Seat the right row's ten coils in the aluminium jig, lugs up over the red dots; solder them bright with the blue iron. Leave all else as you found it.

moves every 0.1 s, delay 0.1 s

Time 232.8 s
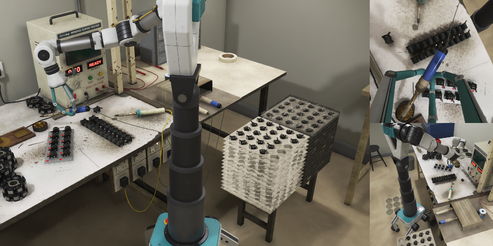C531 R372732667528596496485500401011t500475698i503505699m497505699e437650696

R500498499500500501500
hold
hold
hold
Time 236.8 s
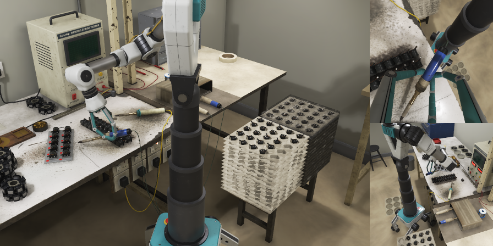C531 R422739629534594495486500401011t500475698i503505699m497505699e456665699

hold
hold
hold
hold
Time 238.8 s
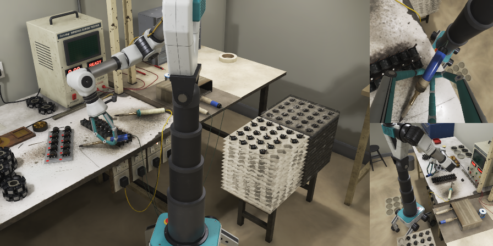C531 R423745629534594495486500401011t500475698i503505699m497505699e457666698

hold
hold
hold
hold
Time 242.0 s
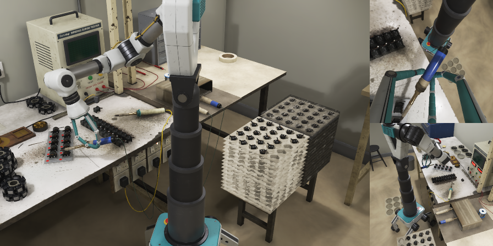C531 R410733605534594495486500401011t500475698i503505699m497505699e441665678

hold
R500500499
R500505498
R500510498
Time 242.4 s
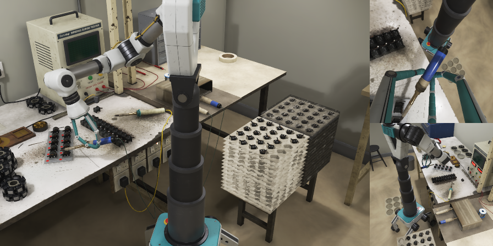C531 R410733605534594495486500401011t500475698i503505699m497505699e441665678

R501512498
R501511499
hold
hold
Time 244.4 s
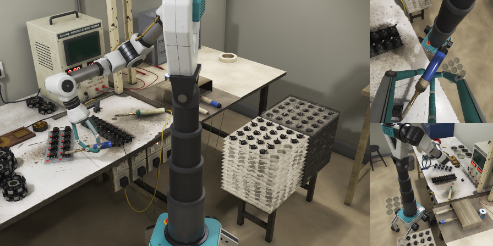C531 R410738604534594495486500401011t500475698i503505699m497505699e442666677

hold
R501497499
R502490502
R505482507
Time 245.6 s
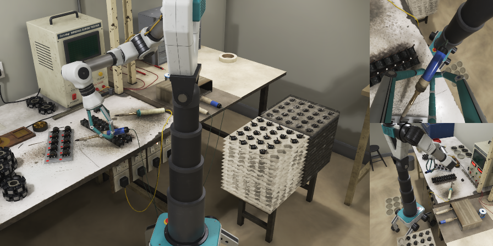C531 R421735626534594495486500401011t500475698i503505699m497505699e454664698

R502522501
R500514499
R500507499
hold
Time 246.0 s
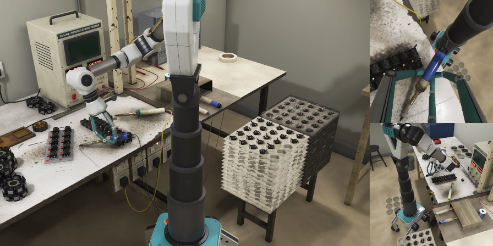C531 R423744629534594495486500401011t500475698i503505699m497505699e456666698

R501500499
hold
hold
hold
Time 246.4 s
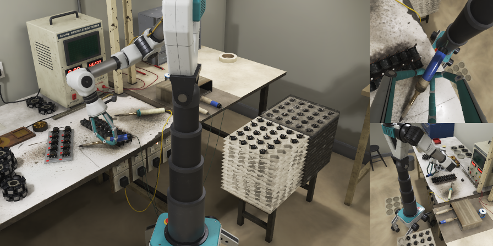C531 R422745629534594495486500401011t500475698i503505699m497505699e456666698

hold
hold
hold
R501497499
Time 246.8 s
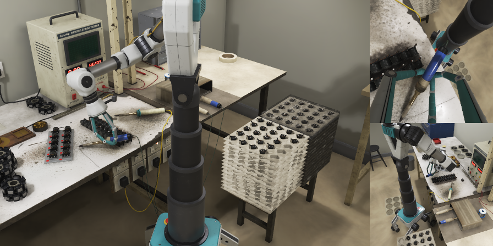C531 R422745629534594495486500401011t500475698i503505699m497505699e457666698

R500485498
R498473496
R488466485
R477469473
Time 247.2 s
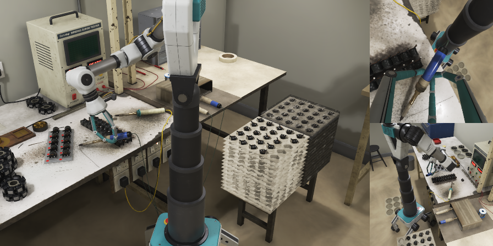C531 R422741628534594495486500401011t500475698i503505699m497505699e456665699

R464478460
R457489452
R455496450
R458498452
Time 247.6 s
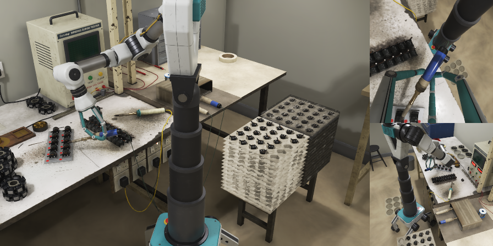C531 R412733618534594495486500401011t500475698i503505699m497505699e445663688

R466498461
R475498471
R486499483
hold
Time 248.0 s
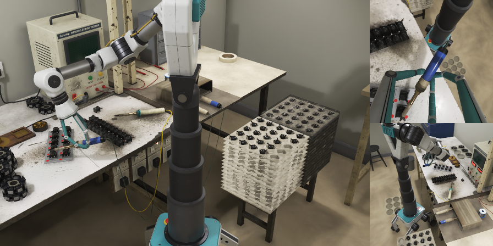C531 R399733603535594496486501401011t500475698i503505699m497505699e435660672

hold
hold
hold
hold
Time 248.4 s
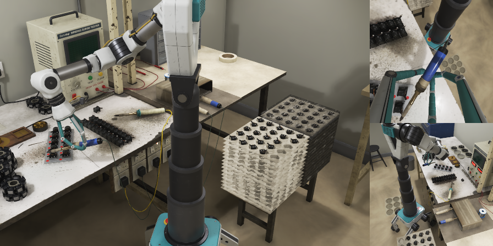C531 R397733602534594495486500401011t500475698i503505699m497505699e433660670

hold
hold
hold
hold
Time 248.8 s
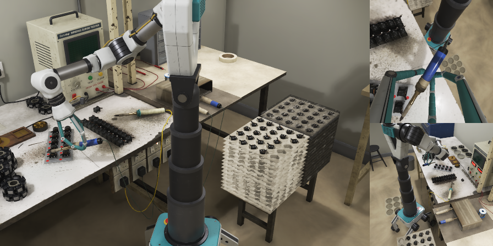C531 R397733602534594495486500401011t500475698i503505699m497505699e434660670

hold
hold
hold
hold
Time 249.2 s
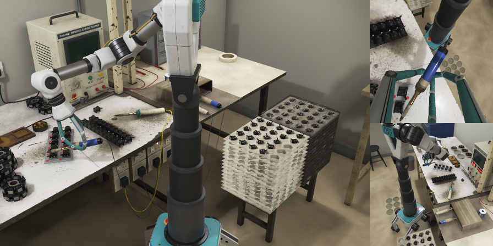C531 R397733602534594495486500401011t500475698i503505699m497505699e434660670

hold
hold
hold
hold
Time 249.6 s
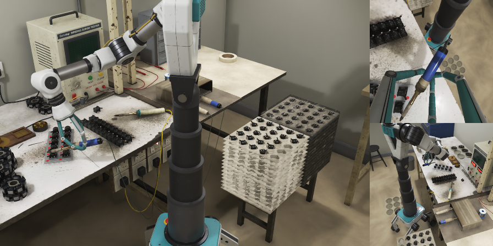C531 R397733602534594495486500401011t500475698i503505699m497505699e434660670

hold
hold
hold
hold
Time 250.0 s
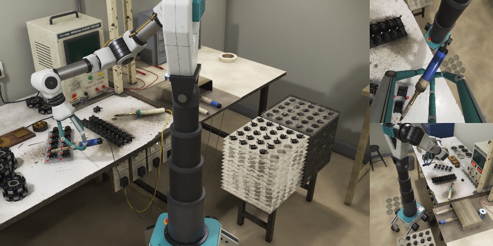C531 R397733602534594495486500401011t500475698i503505699m497505699e434660670

hold
hold
hold
hold
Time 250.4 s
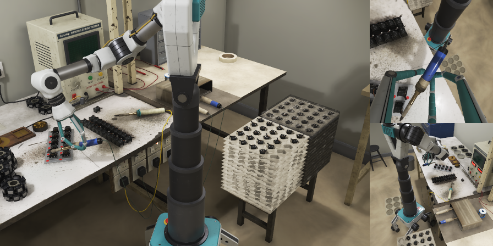C531 R397733602534594495486500401011t500475698i503505699m497505699e434660670

hold
hold
hold
hold
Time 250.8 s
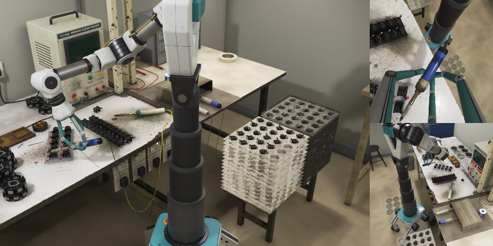C531 R397733602534594495486500401011t500475698i503505699m497505699e434660670

R496499511
R490499524500500501500
R483499541500500502500e503496525
R478499552500500502500e504493530
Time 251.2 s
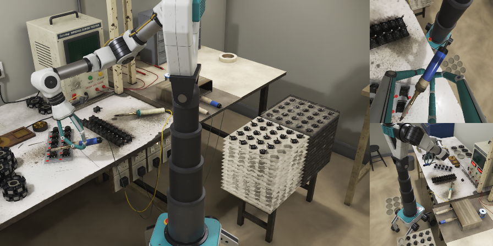C531 R396733605534594495486500401011t500475698i503505699m497505699e434659672

R475499560501500502500e504490532
R474499563501500503500
R474499563501500503500
R474500564501500503500
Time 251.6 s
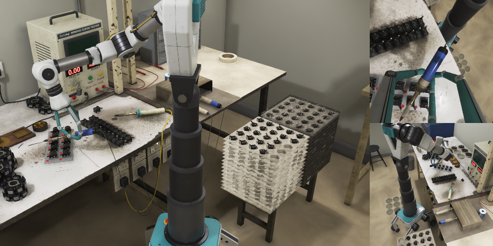C531 R388733624531595495486500401011t500475698i503505699m497505699e435657683

R474500564501500503500
R473500563
R473499563501500503500
R474501560
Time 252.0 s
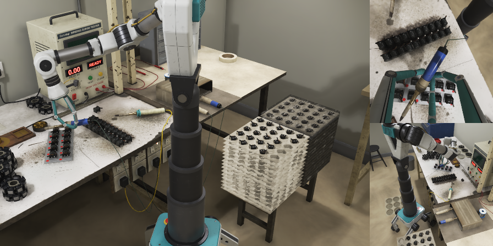C531 R378734647528596496486500401011t500475698i503505699m497505699e436652692

R480507548501500503500
R487515533
R495518516
R499516505
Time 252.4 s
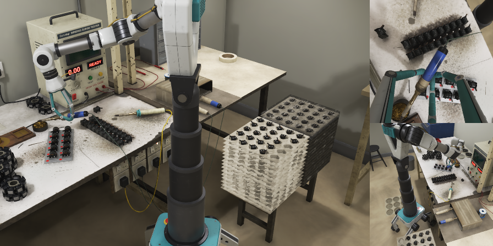C531 R371736665526596496485500401011t500475698i503505699m497505699e435648696

R501509500
R501504499
hold
hold
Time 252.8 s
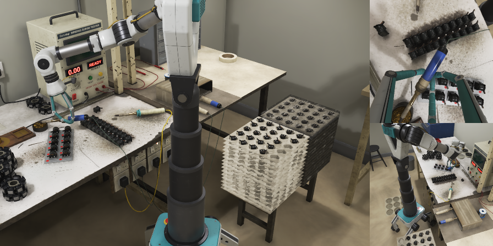C531 R370741666526597496486500401011t500475698i503505699m497505699e435649694

hold
hold
hold
hold
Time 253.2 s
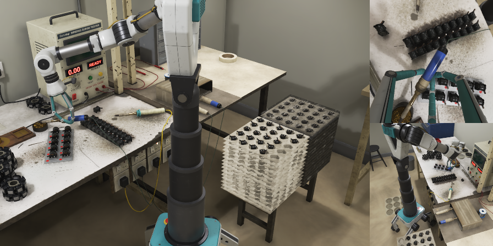C531 R370741666525597497486500401011t500475698i503505699m497505699e435649694

hold
hold
hold
hold
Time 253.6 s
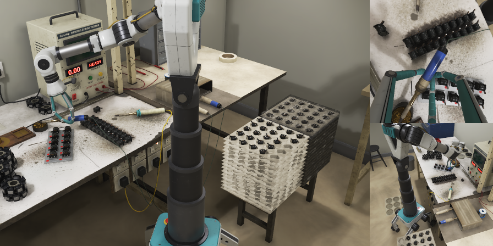C531 R370741666525597497485500401011t500475698i503505699m497505699e435649694

hold
R504498498
R507498498
R510498497
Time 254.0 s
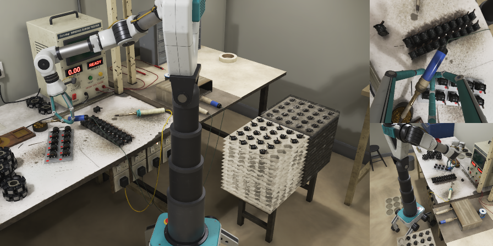C531 R370741666525597497485500401011t500475698i503505699m497505699e435649694

R511497498
R510493497
R510487497
R515479491500500499500
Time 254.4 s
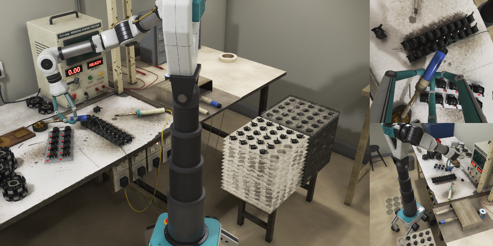C531 R373741666525597497485500401011t500475698i503505699m497505699e438650697

R524474485
R536478473499500498500
R546485465499500497500
R552492459499500496500e521517505
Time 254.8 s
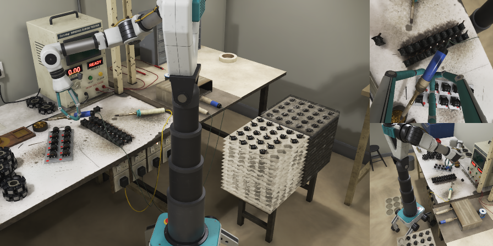C531 R380734662526597496485500401011t500475698i503505699m497505699e441650702

R553494457
R554495457500500497500
R555495458500500497500
R555495458499500496500
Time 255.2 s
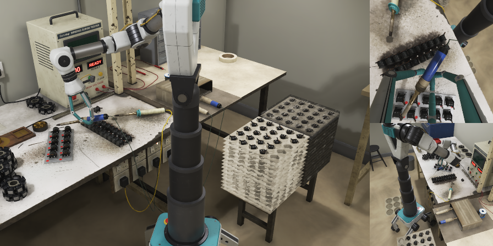C531 R398732647529596496485500401011t500475698i503505699m497505699e448656704

R553497458499500496500
R547504462
R540514468500500497500
R526521480
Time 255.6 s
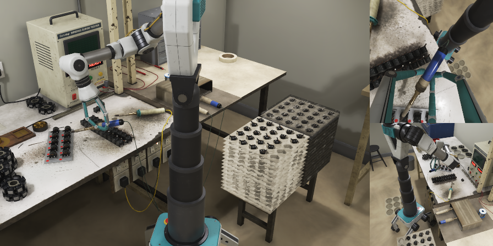C531 R416731634532595495486500401011t500475698i503505699m497505699e453661702

R512523490
R503516497
hold
hold
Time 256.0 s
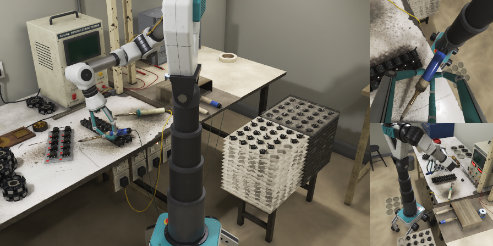C531 R422738629534594495485500401011t500475698i503505699m497505699e456665699

R501499499
R501499499
hold
hold
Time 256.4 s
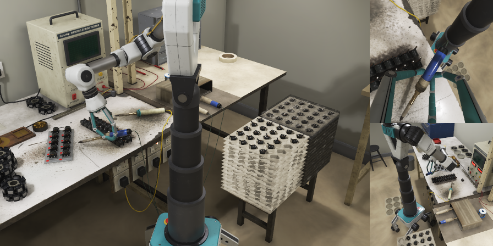C531 R422739629534594495485500401011t500475698i503505699m497505699e456665699

R501506499
R501513500
R501516500
R500513499
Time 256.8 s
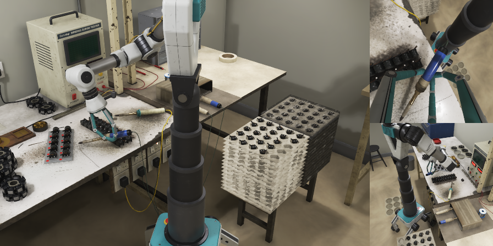C531 R423741629534594495486500401011t500475698i503505699m497505699e456666699

R500507499
hold
hold
R501499499
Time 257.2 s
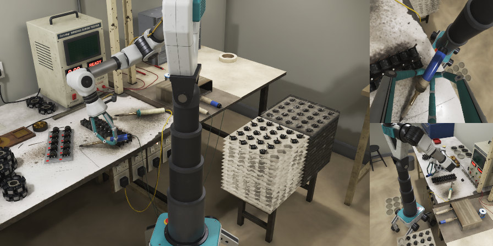C531 R422745629534594495486500401011t500475698i503505699m497505699e457666698

hold
hold
hold
hold
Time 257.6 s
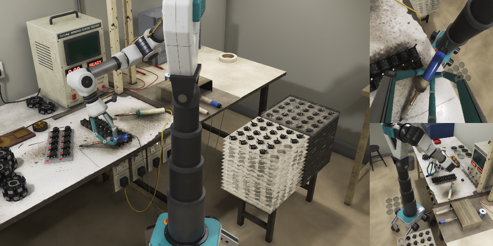C531 R423745629534594495486500401011t500475698i503505699m497505699e457666698

hold
hold
hold
hold
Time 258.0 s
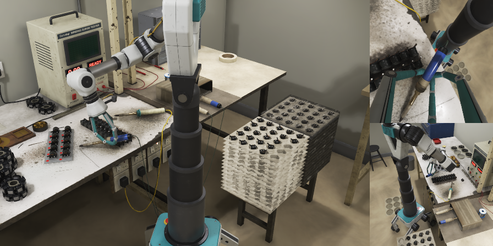C531 R423745629534594495486500401011t500475698i503505699m497505699e457666698

hold
hold
hold
hold
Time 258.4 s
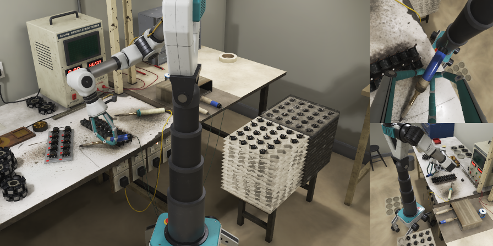C531 R423745629534594495486500401011t500475698i503505699m497505699e457666698

hold
R501497499
R501488499
R500478497
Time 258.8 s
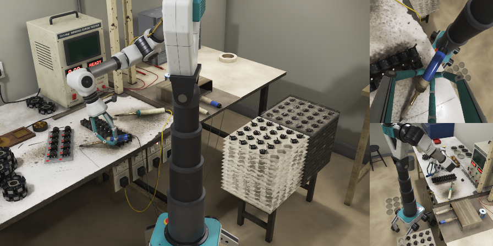C531 R423745629534594495486500401011t500475698i503505699m497505699e457666698

R495468490
R491466479
R484474465
R479486455
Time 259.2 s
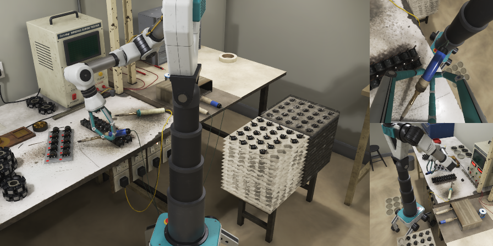C531 R421736626534594495485500401011t500475698i503505699m497505699e454665698

R477495451
R478498454
R482499463
R488499473
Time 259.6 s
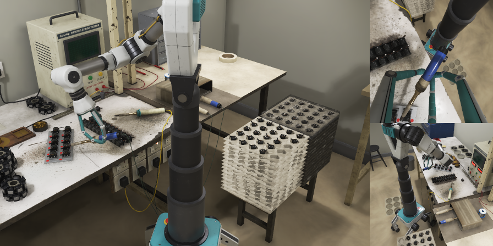C531 R414733611534594495486500401011t500475698i503505699m497505699e444665684

R494499485
R498499493
hold
hold
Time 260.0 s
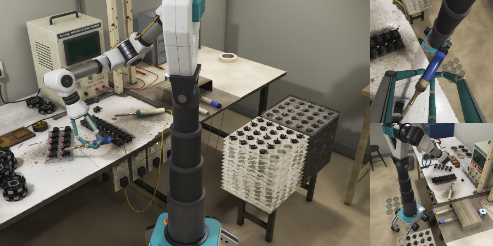C531 R410733604534594495486500401011t500475698i503505699m497505699e441665678

hold
hold
hold
hold
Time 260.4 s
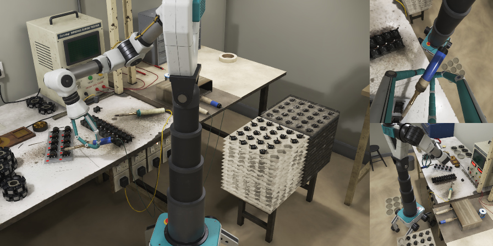C531 R410733605534594495486500401011t500475698i503505699m497505699e441665678

hold
hold
hold
hold
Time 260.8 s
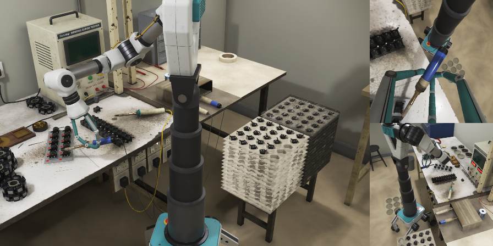C531 R410733605534594495486500401011t500475698i503505699m497505699e441665678

hold
hold
hold
hold
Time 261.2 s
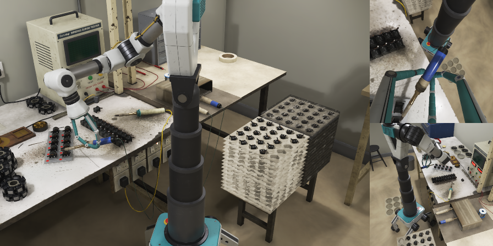C531 R410733605534594495486500401011t500475698i503505699m497505699e441665678

hold
R501505499
R501511498
R501514498
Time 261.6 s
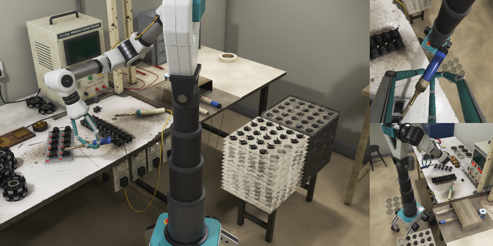C531 R410733605534594495486500401011t500475698i503505699m497505699e441665678

R501511499
R501506499
hold
hold
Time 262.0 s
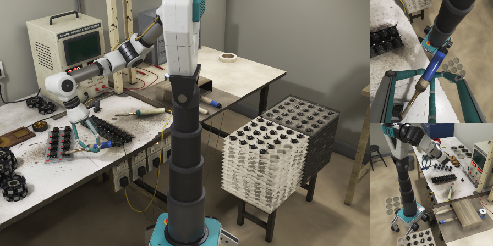C531 R410738604534594495486500401011t500475698i503505699m497505699e442666677

hold
hold
hold
hold
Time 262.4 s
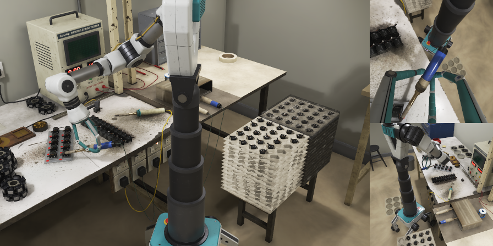C531 R410738604534594495486500401011t500475698i503505699m497505699e442666677

hold
hold
hold
hold
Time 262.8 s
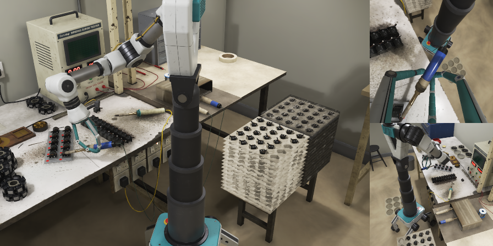C531 R410738604534594495486500401011t500475698i503505699m497505699e442666677

hold
hold
hold
hold
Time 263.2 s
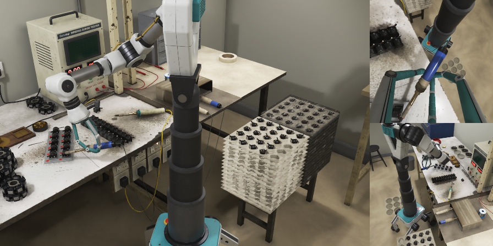C531 R410738604534594495486500401011t500475698i503505699m497505699e442666677

hold
hold
hold
hold
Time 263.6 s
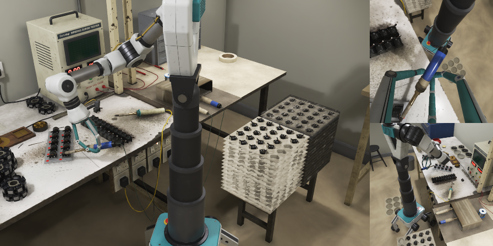C531 R410738604534594495486500401011t500475698i503505699m497505699e442666677

R501498499
R502490502
R505482507
R512482521
